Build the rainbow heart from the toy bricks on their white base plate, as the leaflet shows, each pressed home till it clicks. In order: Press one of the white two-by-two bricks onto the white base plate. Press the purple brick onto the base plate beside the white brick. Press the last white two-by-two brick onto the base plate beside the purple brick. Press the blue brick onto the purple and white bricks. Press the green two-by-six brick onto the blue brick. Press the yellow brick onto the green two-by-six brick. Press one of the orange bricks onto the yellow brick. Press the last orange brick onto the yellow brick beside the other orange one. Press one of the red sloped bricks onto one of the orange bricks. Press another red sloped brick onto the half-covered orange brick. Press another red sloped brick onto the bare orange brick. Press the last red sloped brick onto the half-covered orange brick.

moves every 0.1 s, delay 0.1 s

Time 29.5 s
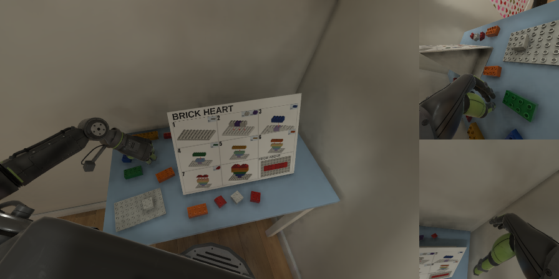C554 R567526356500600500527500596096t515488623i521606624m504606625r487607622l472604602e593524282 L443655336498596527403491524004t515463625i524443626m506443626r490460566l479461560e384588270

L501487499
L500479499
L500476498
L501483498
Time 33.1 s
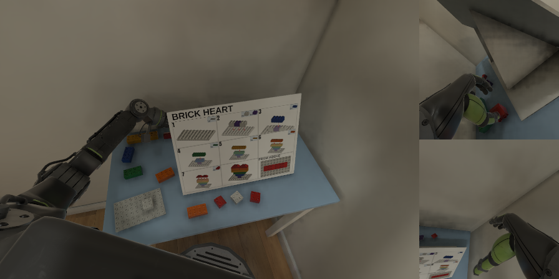C554 R566526355500600500527500596096t515488623i521606624m504606625r487607622l472604602e593524281 L483652362526596510404527490050t515486625i524421626m506420626r490460566l479461560e416606291

L511498501
L510498501
L510498501
L510497500
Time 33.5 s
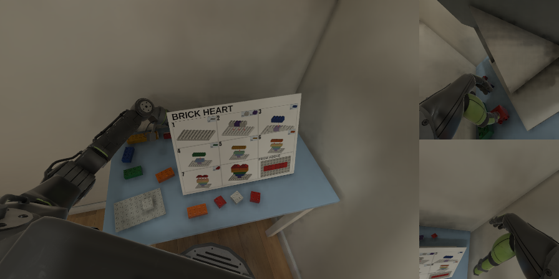C554 R566526355500600500527500596096t515488623i521606624m504606625r487607622l472604602e593524281 L487652363526596510404527489050t515486625i524421626m506420626r490460566l479461560e419607292

L508495500
L504493500500501501500
L497496499499502508500
L491499498499503515500
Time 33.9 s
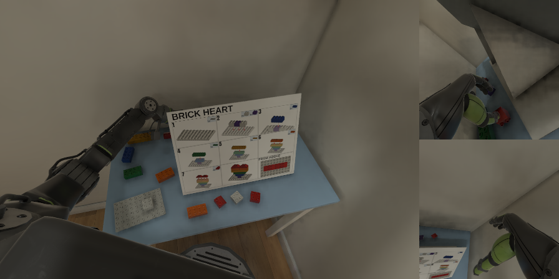C554 R566526355500600500527500596096t515488623i521606624m504606625r487607622l472604602e593524281 L489651364524597509404525491050t515486625i524421626m506420626r490460566l479461560e419605294

L488502498499504517500
L489504498498504516500
L493502498499503511500
hold
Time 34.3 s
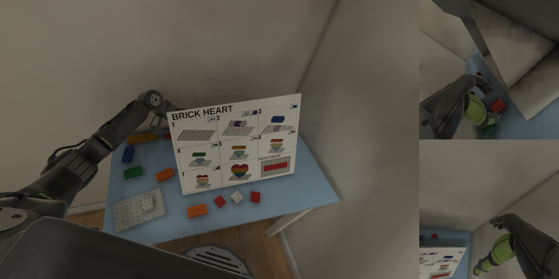C554 R566526355500600500527500596096t515488623i521606624m504606625r487607622l472604602e593524281 L484652363501600507400502496050t515486625i524421626m506420626r490460566l479461560e420601299

hold
hold
hold
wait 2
L498506499500497494500t500498500i500501500m500502500
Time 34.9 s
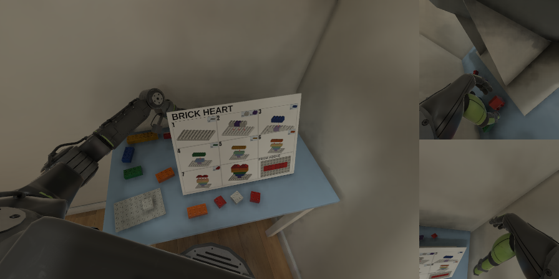C554 R566526355500600500527500596096t515488623i521606624m504606625r487607622l472604602e593524281 L483652363500600507400500496050t515486625i524421626m506420626r490460566l479461560e420601299

L495513498501495489500
L495516498501496492500
L498513499
L501507499
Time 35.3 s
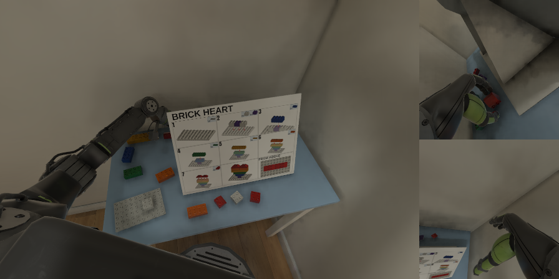C554 R566526355500600500527500596096t515488623i521606624m504606625r487607622l472604602e593524281 L482659363510599508401511491047t515484625i524422626m506422626r490460566l479461560e419605295

hold
hold
hold
L501501498t500495500i500506500m500506500
hold
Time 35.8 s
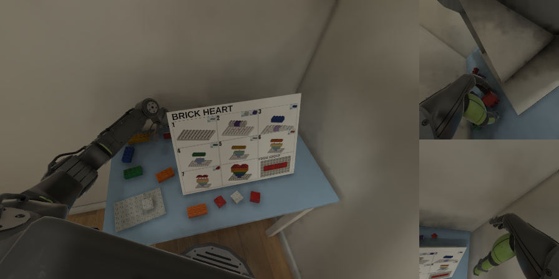C554 R566526355500600500527500596096t515488623i521606624m504606625r487607622l472604602e593524281 L482659363510599508401511491047t515485625i524422626m506423626r490460566l479461560e419605295

Li500507500m500506500
Lt500495500i500507500m500506500
Lt500494500i500507500m500506500
Li500507500m500506500
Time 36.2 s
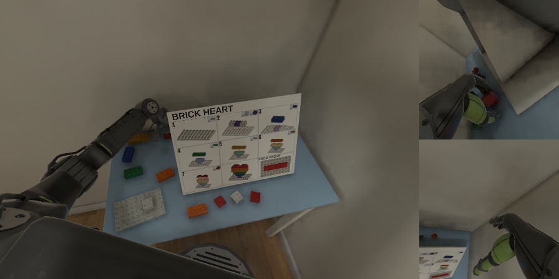C554 R566526355500600500527500596096t515488623i521606624m504606625r487607622l472604602e593524281 L482659363510599508401510491036t515482625i524431626m506431626r490460566l479461560e419605295

Lt500493499i500507499m500506499
L500500498t500493499i500507499m500506499
L492494493500502500500t500493500i500506500m500505500
L480486487500506500500i499505500m500504500
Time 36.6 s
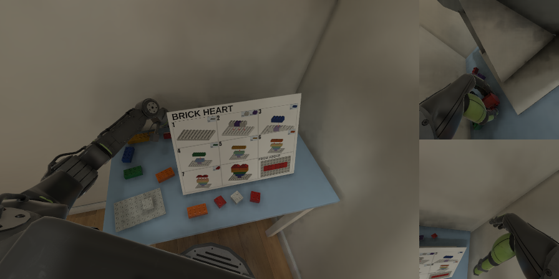C554 R566526355500600500527500596096t515488623i521606624m504606625r487607622l472604602e593524281 L481659363510599508401510491021t515475624i524440625m506438625r490460566l479461560e417605294

L465483481500512499500t500501500i499500500m500504500
L453484474500519499500m500505500
L449486471500523500500t501492498i500504499m500501499
L449489471500525500500t501485497i499507498m500502498r500500498l500500498
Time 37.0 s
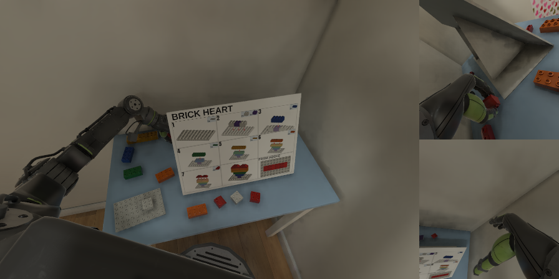C554 R566526355500600500527500596096t515488623i521606624m504606625r487607622l472604602e593524281 L465653354512599506401511513020t515477625i523441625m506442626r490460566l479461560e405599289

L454496474499522500500t501482496i499508498m500503497r500500497
L463504479499516500500t501486497m499505498l501500497
L477512486499510501500t502488497i499508497m499506497r500500497
L490515493500506501500t502490498i499507498m499505498r500500497l501499497
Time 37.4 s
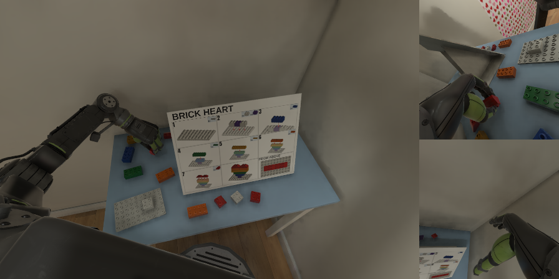C554 R567526355500600500527500596096t515488623i521606624m504606625r487607622l472604602e593524281 L446653344513599502409511540014t515471624i524442626m506441625r490460563l479461557e399596286

L497510497t502491498
Lt501491498i498506498m500503499r500500497l500500498
Ll500500498
Lr500499497l500500498
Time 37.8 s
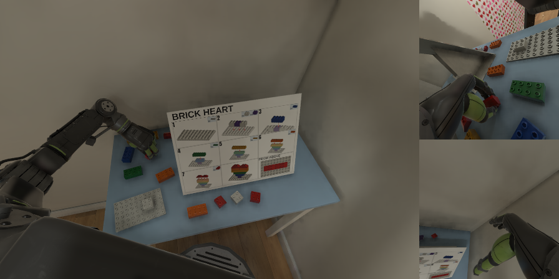C554 R567526355500600500527500596096t515488623i521606624m504606625r487607622l472604602e593524281 L445657343513599502411511544014t515472624i524443626m506442625r490460560l479460554e400597286

hold
L501501499l500499498
L501502499
L501502499r500499499
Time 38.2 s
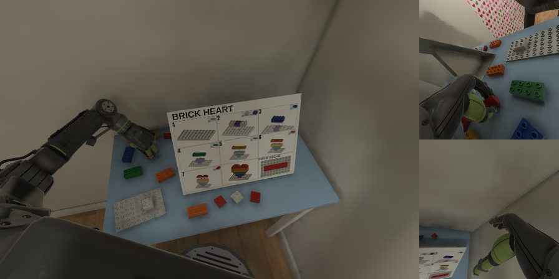C554 R567526355500600500527500596096t515488623i521606624m504606625r487607622l472604602e593524281 L445657343513599502411511544014t515472624i523443626m506442625r490459557l479459552e400597287

L500501499
hold
Lr499499499l500499499
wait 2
Lt501495499i500503499m500501500
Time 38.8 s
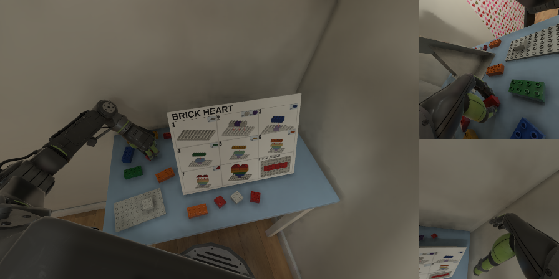C554 R566526355500600500527500596096t515488623i521606624m504606625r487607622l472604602e593524281 L445658344513599502411511544014t515472624i523443626m506442625r490457556l478458551e400597287

Lt500501500i500501500m500501500r501500500l500501501
Lt500502500i500498500m500498500
Lt500504500i500496500m500496500
Lt500510500i500485500m500487500r500501502l501500501
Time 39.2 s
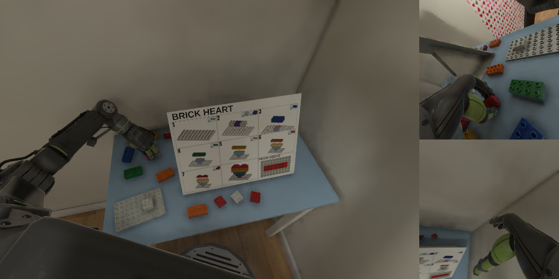C554 R566526355500600500527500596096t515488623i521606624m504606625r487607622l472604602e593524281 L444658343513599502411511544019t514474624i524441626m506440625r491457556l478459551e400597287

Lt500516499i500478499m500481500r500502506l501501504
Lt500510500i500483500r499501505l500501503
Li500492500r499501503l500501505
Lt501499500r500500502l500501504
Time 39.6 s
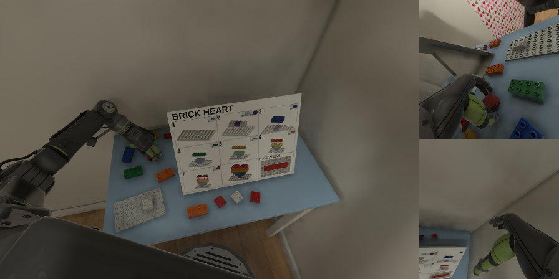C554 R567526355500600500527500596096t515488623i521606624m504606625r487607622l472604602e593524281 L445658343513599502411511544051t514487624i524420626m506421625r490459561l478460555e400597287

Lr500500502l501501504
Lr500500502l501500502
Lr500500502l501500502
Lr500500502l500500501
Lr500500502
L501493498e498496503
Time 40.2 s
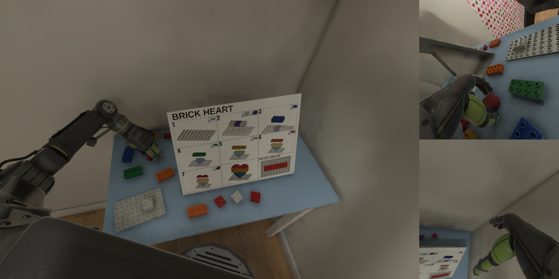C554 R567526355500600500527500596096t515488623i521606624m504606625r487607622l472604602e593524281 L445658343513599502411511544050t515486624i524421626m506421625r490459565l479461560e400597287

L501484498e494492502
L502478498500500500500
L504479495
L503485495
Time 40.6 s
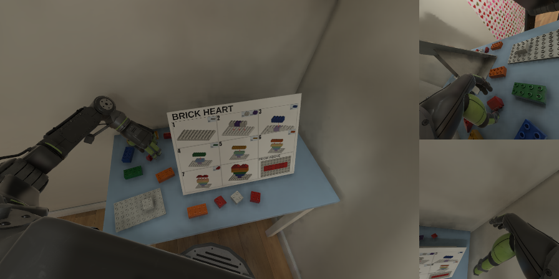C554 R567526355500600500527500596096t515488623i521606624m504606625r487607622l472604602e593524281 L445651343513599502411511544050t515486624i524421626m506421625r490459566l478461560e397594286

L502493496
L501497498
hold
hold
hold
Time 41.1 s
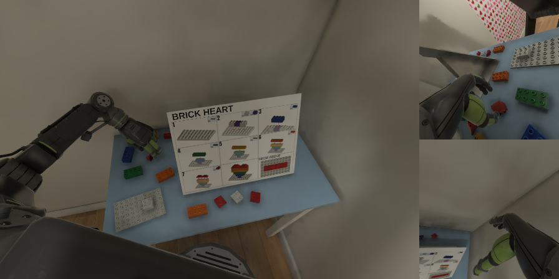C554 R567526355500600500527500596096t515488623i521606624m504606625r487607622l472604602e593524281 L446649342513599501411511544050t515486624i524421626m506421625r490459566l478461560e396593286

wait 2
L513500496
L523501493
L517503494
L506506497
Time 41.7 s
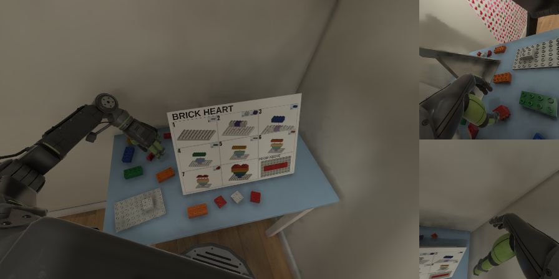C554 R567526355500600500527500596096t515488623i521606624m504606625r487607622l472604602e593524281 L451650340513599501411511544050t515486624i524421626m506421625r490459566l478461560e398595286

L501506499
L501503499
L502500498
L504499497
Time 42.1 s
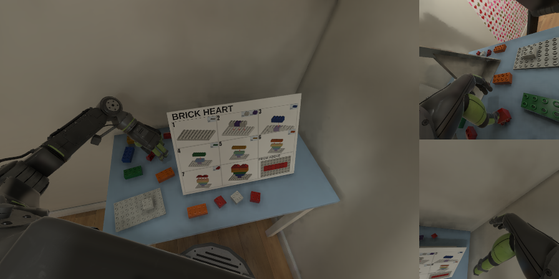C554 R566526355500600500527500596096t515488623i521606624m504606625r487607622l472604602e593524281 L452652340513599502411511544050t515486624i524421626m506421625r490459566l478461560e398596286

L505499496
L506499496
L506500496
L506500496
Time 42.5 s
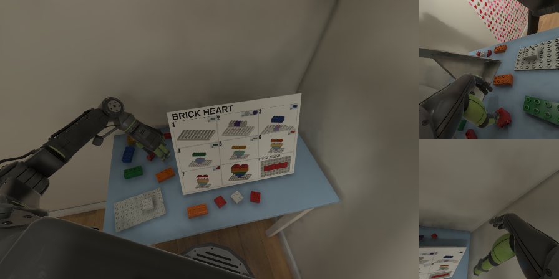C554 R567526355500600500527500596096t515488623i521606624m504606625r487607622l472604602e593524281 L454652339513599502411511544050t515486624i524421626m506421625r490459566l478461560e399596285

L506499496
L507499496
L507498496
L506497496
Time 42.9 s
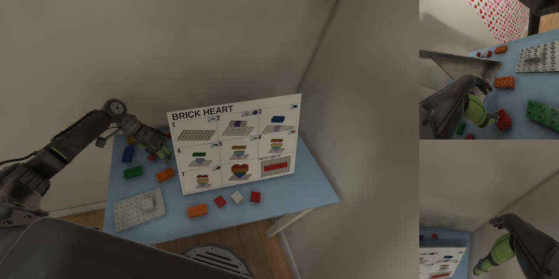C554 R567526355500600500527500596096t515488623i521606624m504606625r487607622l472604602e593524281 L457652338513599501411511544050t515486624i524421626m506421625r490459566l478461560e399597285

L504495497
L502493498
L499488500
L495486502
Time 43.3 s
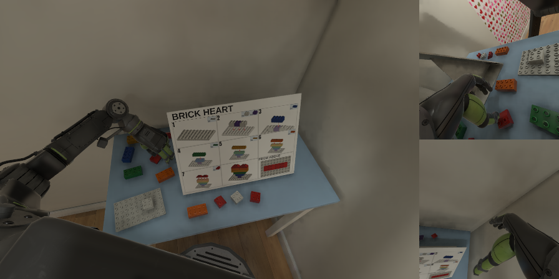C554 R567526355500600500527500596096t515488623i521606624m504606625r487607622l472604602e593524281 L458650337513599501411511544050t515486624i524421626m506421625r490459566l478461560e398596285

L487491506
L481498508
L486501505
hold
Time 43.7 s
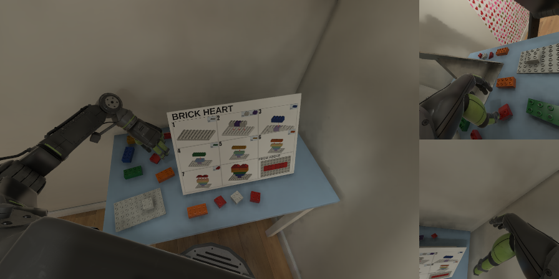C554 R566526355500600500527500596096t515488623i521606624m504606625r487607622l472604602e593524281 L452648340513599502411511543050t515486624i524421626m506421625r490459566l478461560e397594286

hold
hold
hold
hold
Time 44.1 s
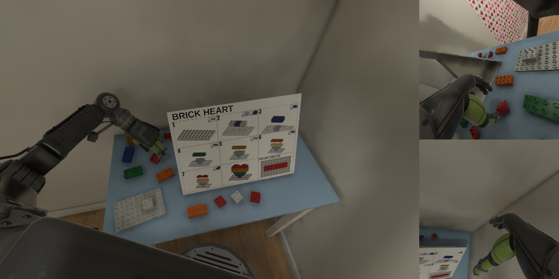C554 R567526355500600500527500596096t515488623i521606624m504606625r487607622l472604602e593524281 L451648340513599502411511544050t515486624i524421626m506421625r490459566l478461560e397594286

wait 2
L507490503500498498500t500488500i500512499m500511500
L517483508500496496500
L531486516500494493500t500489500i500513500m500512500
L544492522501491489500t500490500i500511500m500512500
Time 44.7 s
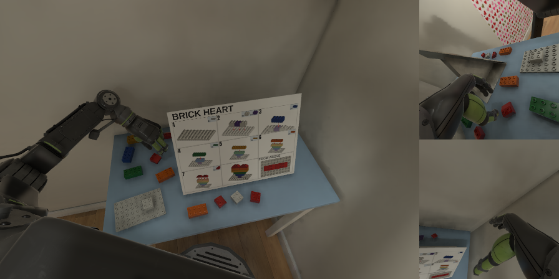C554 R567526355500600500527500596096t515488623i521606624m504606625r487607622l472604602e593524281 L457644343517599502409515540030t515476624i524431625m506430625r490459566l479461560e401596288

L550497525502489487500t500491500i500511500m500511500
L550499525503487486500t500491500i500506500m500505500
L550499526504486486500t500497500i500504500m500504500
L550500525505486486500t500497500e530517506
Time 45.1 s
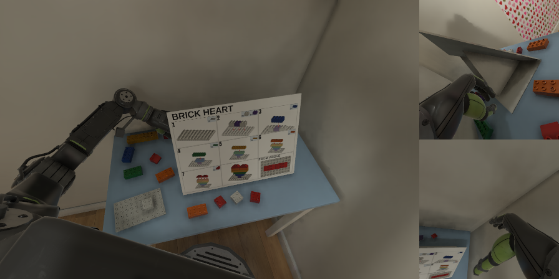C554 R567526355500600500527500596096t515488623i521606624m504606625r487607622l472604602e593524281 L479643355535593509409532524009t515465624i524442625m506441625r490459566l479461560e413604292

L550500525505487486500t500499499i499502499e532515505
L550501524506488488500t500493498i499504499m500503499r500500499l500499498
L544501521505491491500t500499500i500501500m500501500r500500501l501500500
L536502518504493493500t500495499i500502500m500503499r500500499l501500499
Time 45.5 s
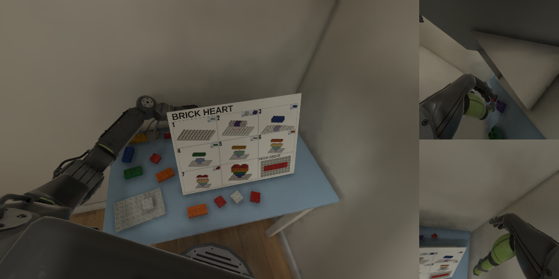C554 R566526355500600500527500596096t515488623i521606624m504606625r487607622l472604602e593524281 L501643366549584522413548511002t515462623i523445625m506444625r490459565l478461559e428609294

L527503513503495496500t501492498i499504499m500504498r500500497l500500497
L519504508502497498500t500501501i500499500m500499500r500500501l500500501
L509503503r500500502
Li501497501r500500502l500500502
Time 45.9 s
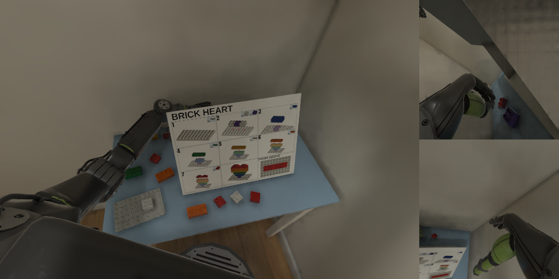C554 R566526355500600500527500596096t515488623i521606624m504606625r487607622l472604602e593524281 L512645372553581527415553507000t516459623i523446625m506446624r490460565l479461558e436611296

hold
hold
hold
hold
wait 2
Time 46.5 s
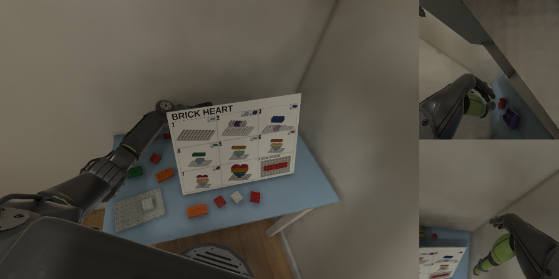C554 R566526355500600500527500596096t515488623i521606624m504606625r487607622l472604602e593524281 L512645372553580528415553507003t515462624i524443626m506444625r490460566l478461559e436611296

hold
L501507500t500501500
L502515500
L502517500
L501514499
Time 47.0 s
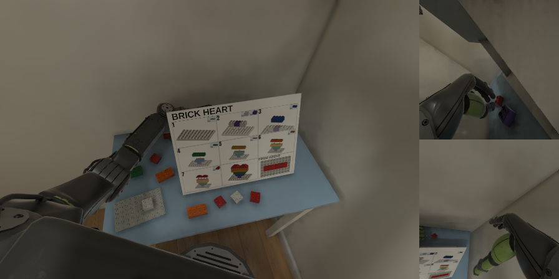C554 R566526355500600500527500596096t515488623i521606624m504606625r487607622l472604602e593524281 L513651372553580528415553507004t515463624i524444626m506444625r490460566l478461559e439611296

L500510499
L499506499
L500503499
L498503498
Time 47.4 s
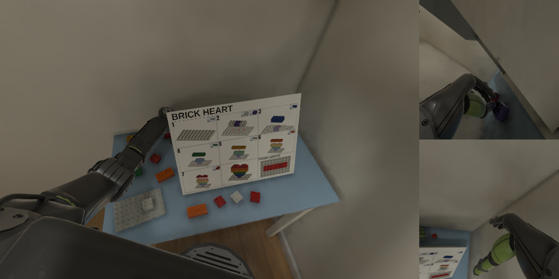C554 R566526355500600500527500596096t515488623i521606624m504606625r487607622l472604602e593524281 L512654373553580528416553507002t515461624i524444626m506444625r490460566l478461559e440611296

L491502496t500503501
L483501493t500505501
L478501492t500506502
L476501492t500507502
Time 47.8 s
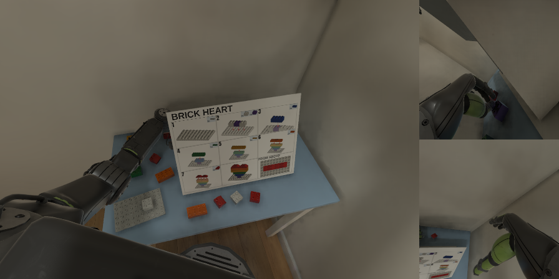C554 R566526355500600500527500596096t515488623i521606624m504606625r487607622l472604602e593524281 L506654371553580528415553507001t514459623i524444626m506444625r490460566l478461559e436612294

L475501491
L475501491t501508502
L476501492
L476501492t502509502e483499494
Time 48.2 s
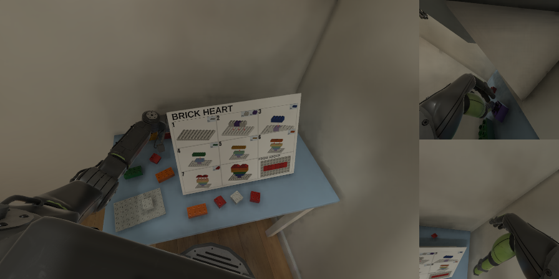C554 R566526355500600500527500596096t515488623i521606624m504606625r487607622l472604602e593524281 L496654368553580528416553507002t514461624i524444626m506444625r490460566l478461559e429613290

L475502492
L475502492
L475502492t502509502
L476502492t503509502
